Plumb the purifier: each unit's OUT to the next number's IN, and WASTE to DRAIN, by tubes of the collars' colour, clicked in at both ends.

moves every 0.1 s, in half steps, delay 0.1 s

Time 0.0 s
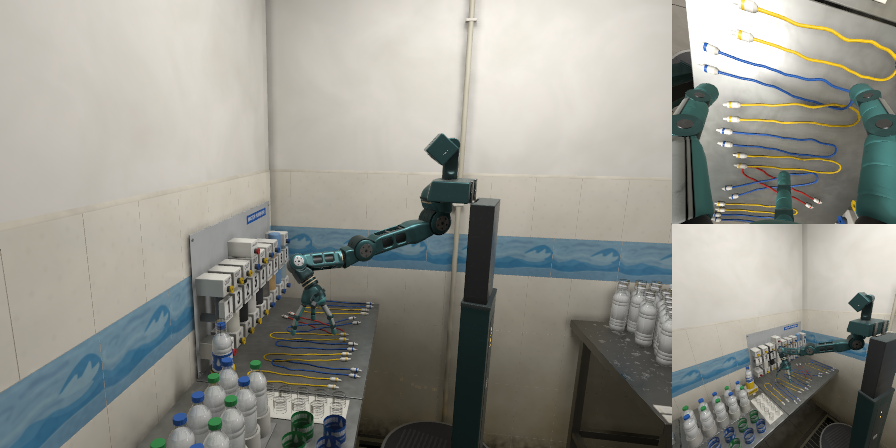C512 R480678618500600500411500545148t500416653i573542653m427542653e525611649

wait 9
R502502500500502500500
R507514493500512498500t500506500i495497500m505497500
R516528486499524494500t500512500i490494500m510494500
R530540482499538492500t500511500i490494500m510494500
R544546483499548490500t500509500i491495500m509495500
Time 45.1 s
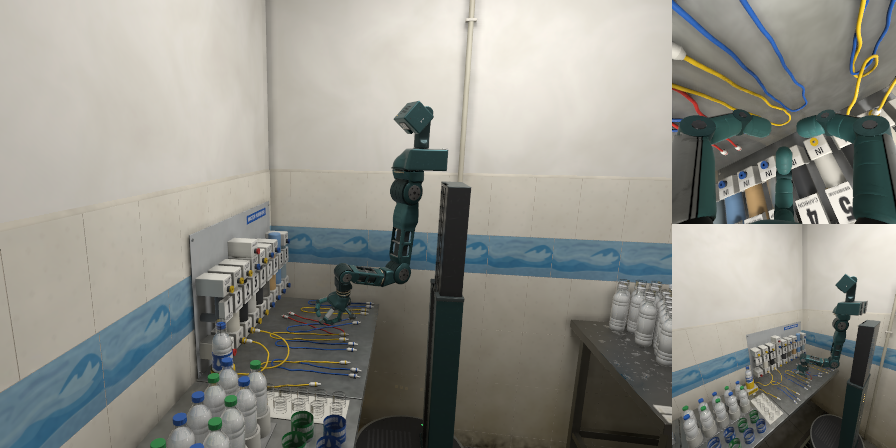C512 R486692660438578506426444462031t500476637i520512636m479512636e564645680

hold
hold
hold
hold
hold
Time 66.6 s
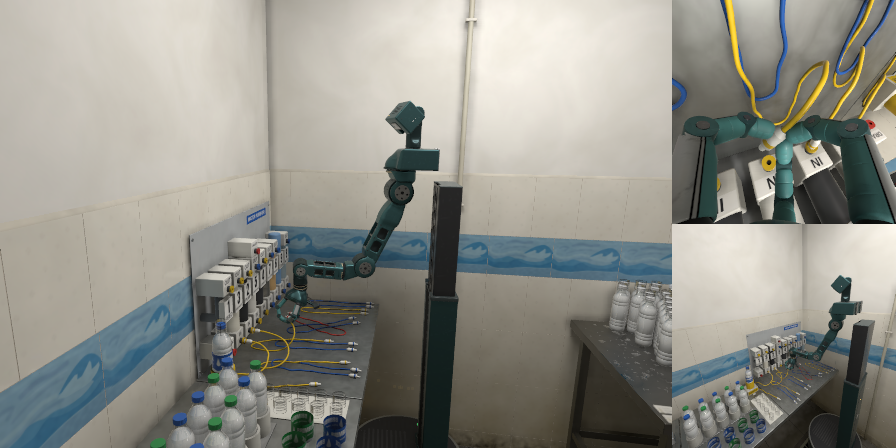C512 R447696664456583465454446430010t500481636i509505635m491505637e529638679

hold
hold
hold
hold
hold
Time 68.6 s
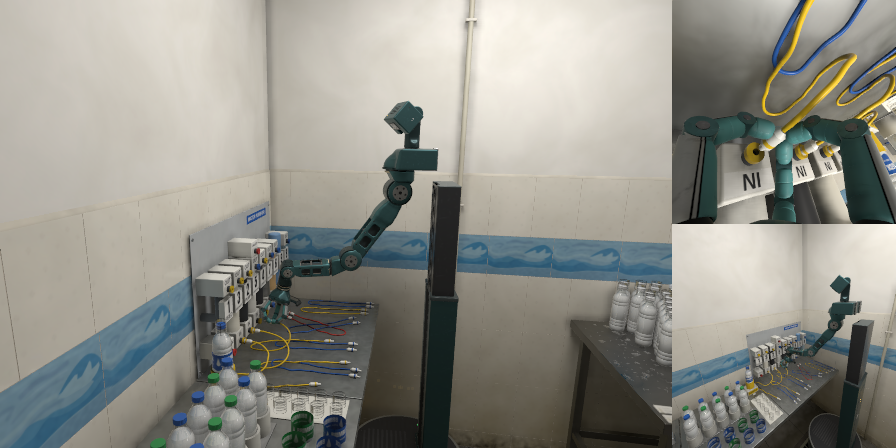C512 R433698666469584456501454411010t500480636i509505635m491505637e516631680

hold
hold
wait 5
R491500502502498502500
R481500502502496502500
R479500501502496502500
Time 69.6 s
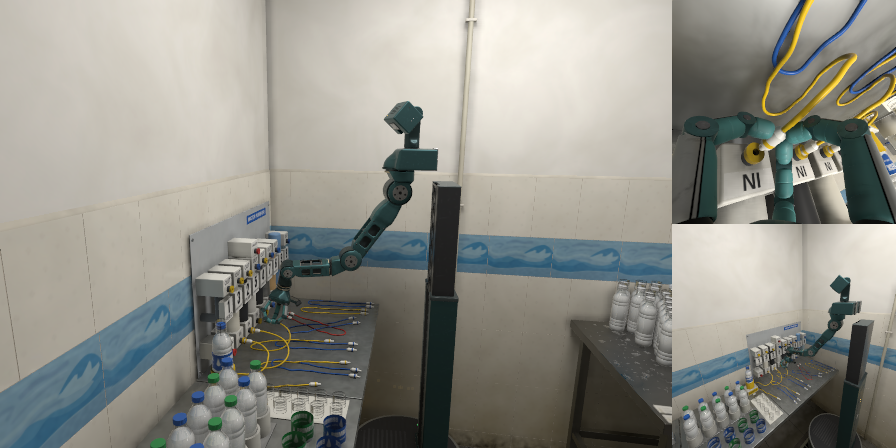C512 R432698666469584456503454411010t500480636i509505635m491505637e514630680

R485502503
R489500502
R489498502
R487494501
R485492503t500518489i486492486m519489481
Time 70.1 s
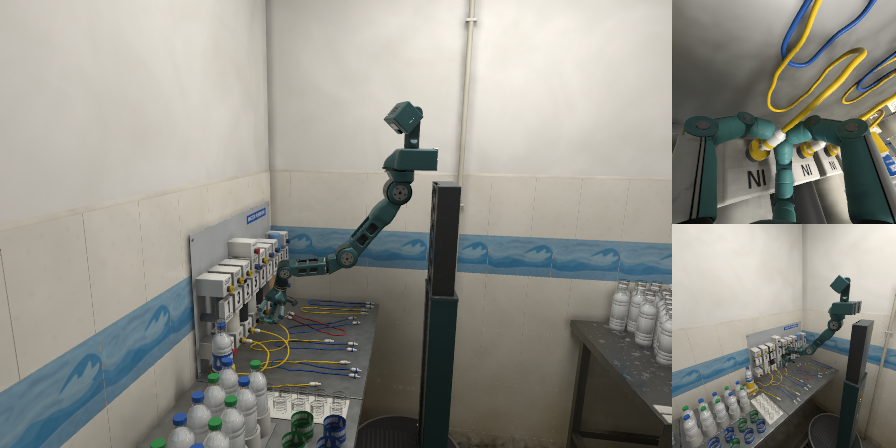C512 R429699667469584456504455411010t500480636i509505635m492505637e511627680

Rt500520488i484491484m521488479
Rt500521486i482490482m522487476
R487494501
hold
hold
R481492502
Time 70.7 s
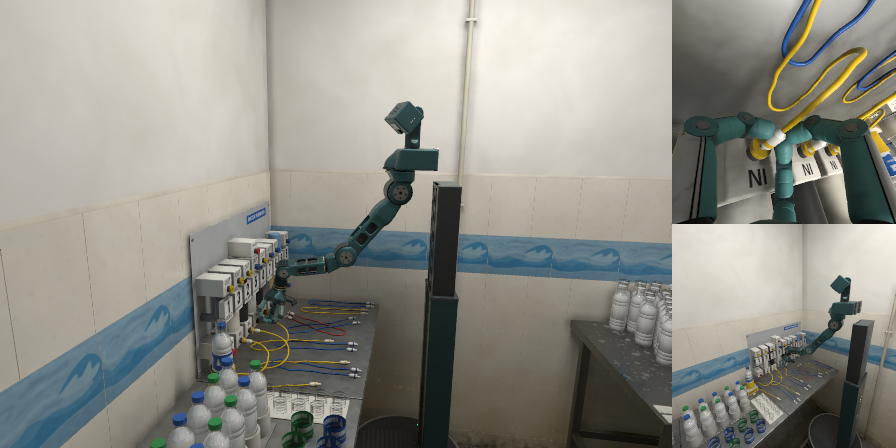C512 R428698667470585456503455411010t500480636i509505635m492505637e510627680

R475492502
R468490505
R466488505
R468488505499500504500
R468488505
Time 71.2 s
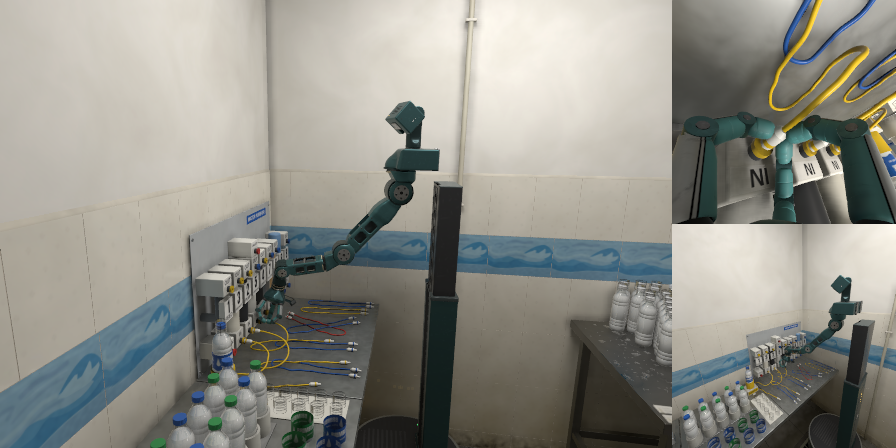C512 R427698667471585456503455411010t500480636i509505635m492505637e507624680

hold
hold
R466488505
R462486506
hold
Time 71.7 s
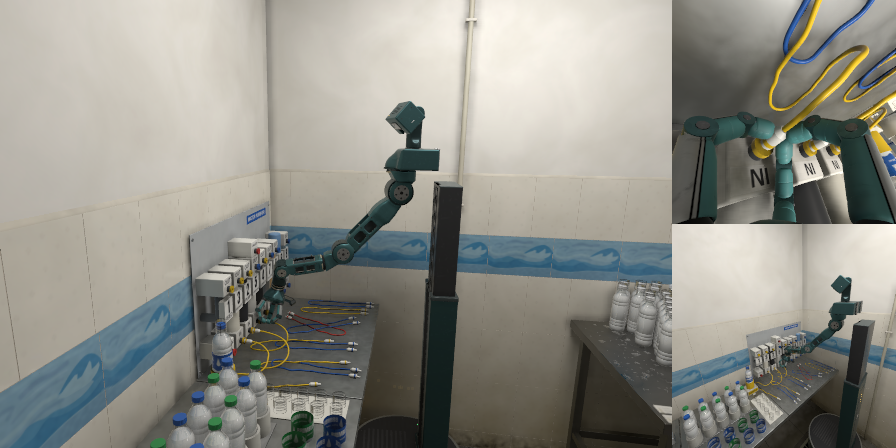C512 R426698667471585456503455411010t500480637i509505635m492505637e506623680

hold
R468486505
hold
hold
R477490503
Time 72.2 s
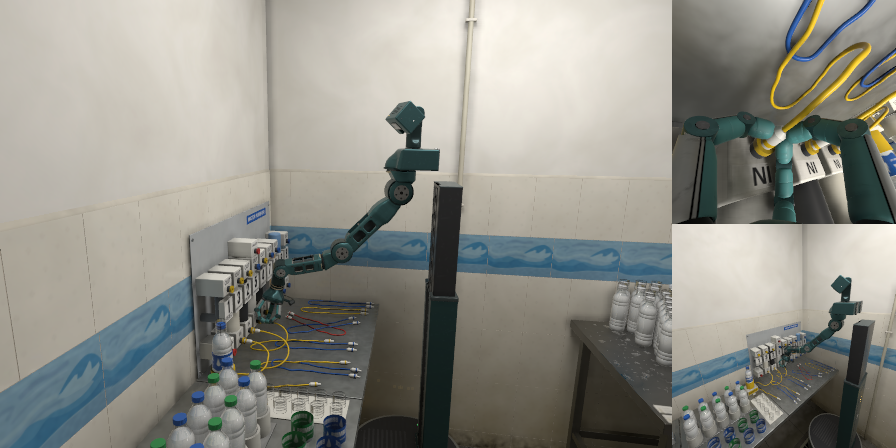C512 R426698667471585456503455411010t500480636i509505635m492505637e505623680

R487494501
R498496500
R505498497
R507498497
hold
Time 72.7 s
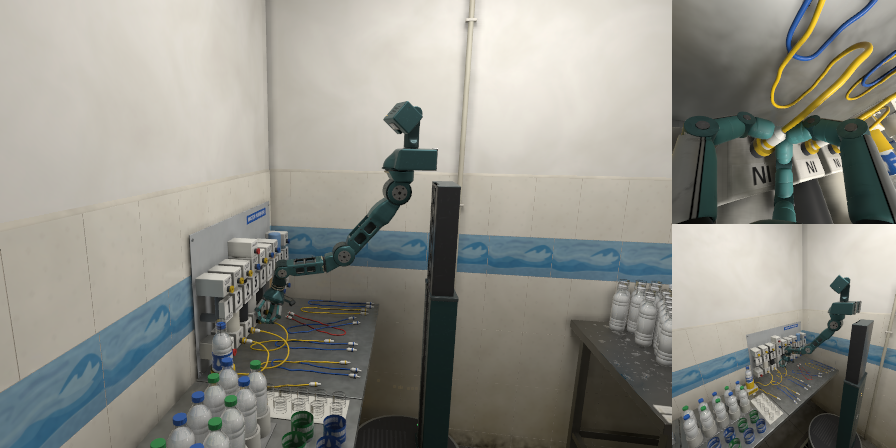C512 R426698667469584456503454411010t500480637i509505635m492505637e509626680

hold
R505500497m522487477
R502500498500500500500t500516490i489493488m515491484
Rt500505496i501501496m500500494
R504500501t500498500i510506501m489506499
Rt500497500i512507502m488507499
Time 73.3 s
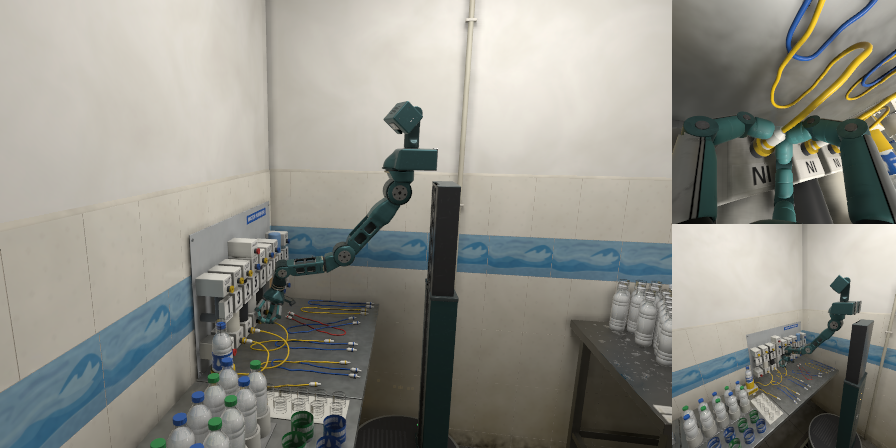C512 R426698667469584456504454411012t500480636i510505634m490506636e509626680

R503500503t500497501i512507504m488507501
R503500503t500497500i507504502m494503501
R505496507500502502500t500499500i502501500m497502501
R508488508i499500500
R514484509t500501500m500500501
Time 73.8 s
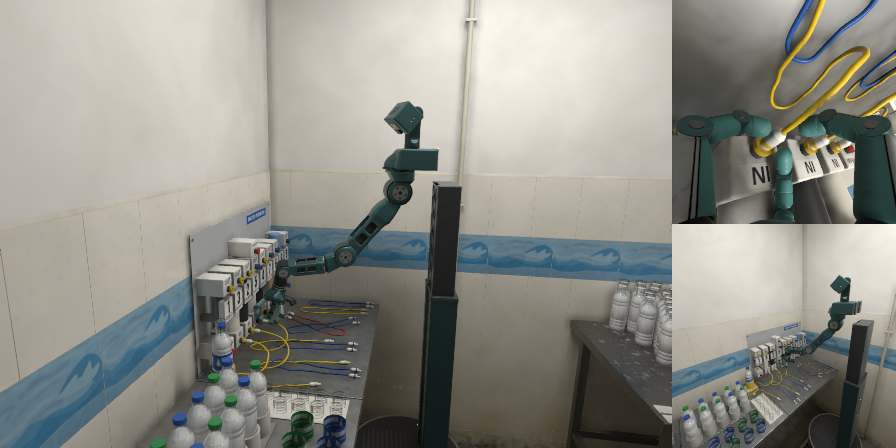C512 R427698668468584456503454411033t500476636i522512637m479512636e511628681

R522476511m501499500
R530474511
R523482507
hold
hold
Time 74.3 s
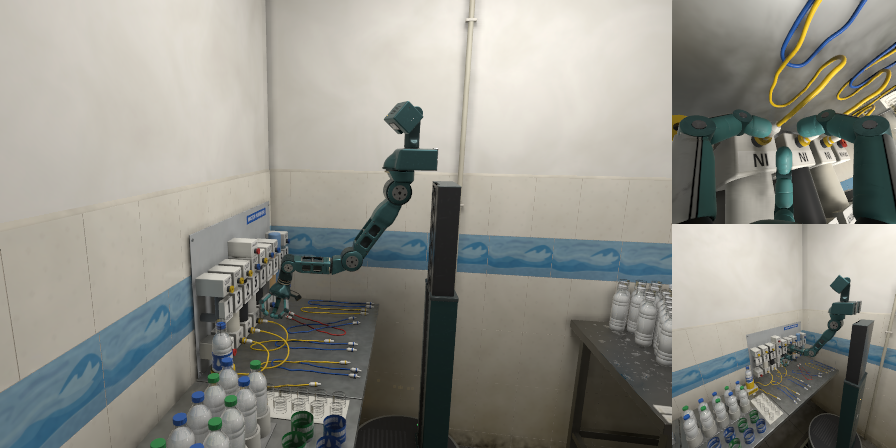C512 R433693670468584456503454411031t500477636i521512637m479512637e518632682

hold
hold
hold
R524502487498506500500
R549504472494514499500
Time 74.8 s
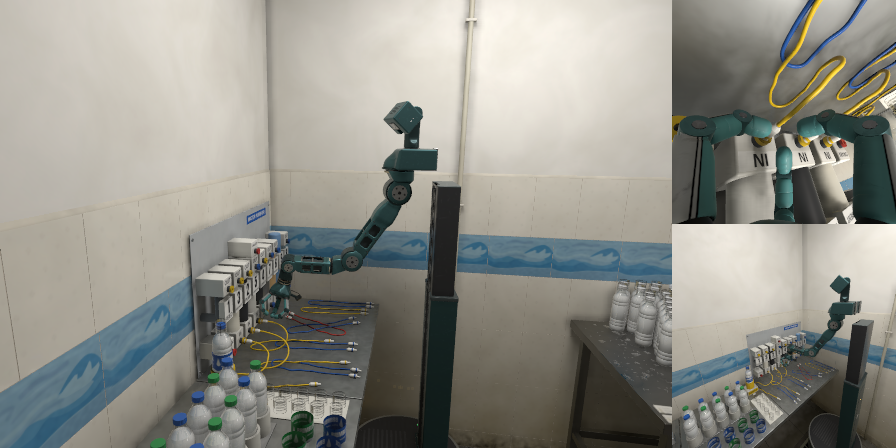C512 R433693670468584456503454411031t500477636i521512637m479512637e519633682

R578506454488526497500
R593500443484534496500
R601498437481544496500
R592494437477550495500
R571494440475554492500
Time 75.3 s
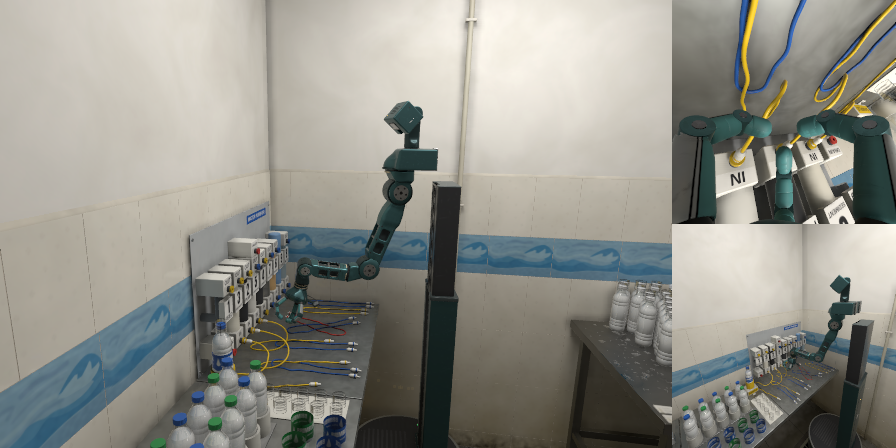C512 R453693657457579457477444420031t500477636i521512637m480512637e541642679

R548496443476556488500
R524498448476556486500
R508500455479556485500
R499500461481558483500
R496502464481558483500
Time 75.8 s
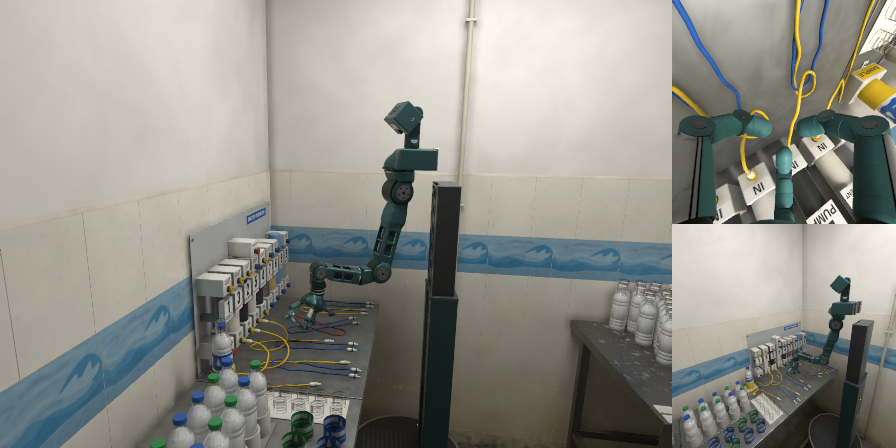C512 R462692643445576467439436454031t500477636i521512637m480512637e544643676

R495502468482558481500
R494502472484558480500
R493502476486556478500
R493504476486554480500
R496504481489544483500
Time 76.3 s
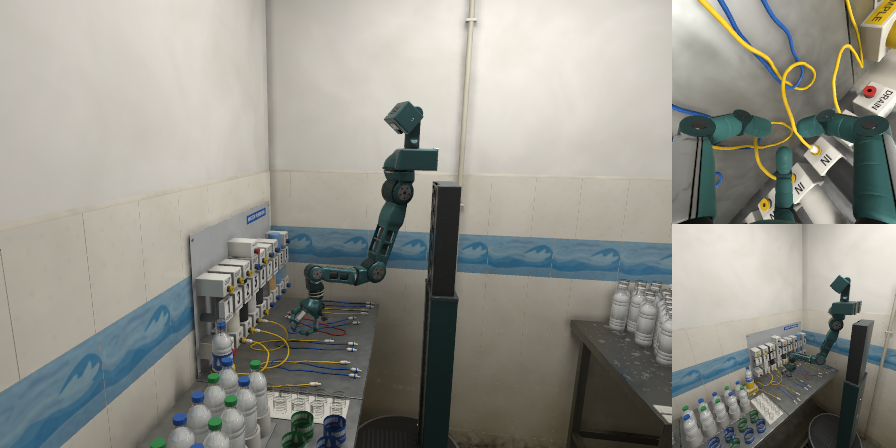C512 R461693636445582484417445501031t500477636i521512637m480512637e537640672

R499502487492532488500
R501502496495516493500
R500500500498506498500
hold
hold
